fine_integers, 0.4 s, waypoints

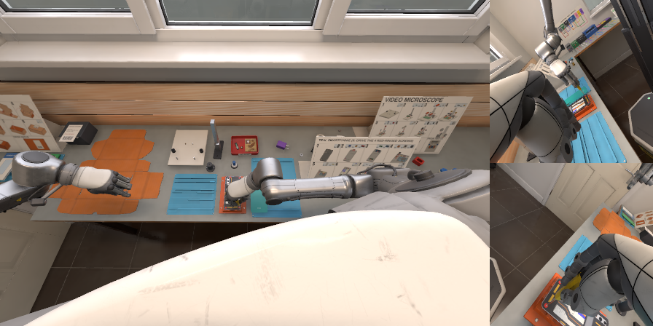R 345 -67 120, 0 1 -100, 17 99 1, 4, tips 17 42 133, 26 62 135, 7 63 134, -11 36 73. L 452 301 240, -9 -28 -95, 30 91 -30, 0, tips 23 -48 87, 19 -50 134, 6 -47 80, -11 -44 71. Base. Head -18 60. Camera 118 -21 836, 47 -16 -87, -31 -95 0
34505,-6682,11966,-2654,-31260,-103,386,1728,4210,13271,2555,6181,13470,693,6250,13449,-1054,3575,7276,45245,30086,24017,-4824,-30220,4621,0,2253,-4779,8653,1877,-5041,13408,622,-4665,7991,-1066,-4352,7107,0,0,0,-3152,10462

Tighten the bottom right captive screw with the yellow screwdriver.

34448,-6735,12134,10904,-29209,-117,0,2081,6055,12529,2395,5244,13149,639,5263,12992,-1055,3569,7277,45211,30169,24000,-4824,-30225,4643,0,2300,-4784,8657,1762,-5127,13435,622,-4666,7983,-1064,-4353,7099,-3,-3,-1,-3127,10462
